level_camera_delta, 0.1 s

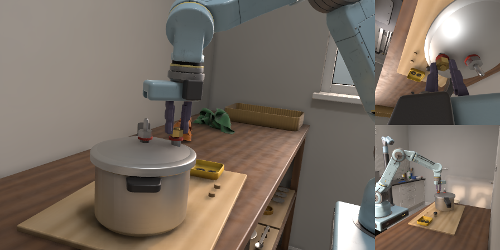R 0 141 636, -1 100 0, -90 -1 -44, 20. Camera 335, 2 21 98, 100 -8 0

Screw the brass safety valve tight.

R502501495499551501480
